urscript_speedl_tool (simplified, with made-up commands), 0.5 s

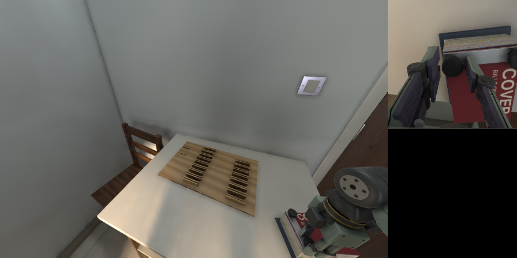R 328 458 156, 0 100 0, 19 0 98, 32. Base. Camera 551, 0 50 86, 100 0 0

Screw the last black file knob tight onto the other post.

speedl(in_tool([0.000, 0.000, 0.001, 0.00, 0.00, -0.88]), a=5)
rq_move(211)
set_base([0.000, 0.000, 0.000])
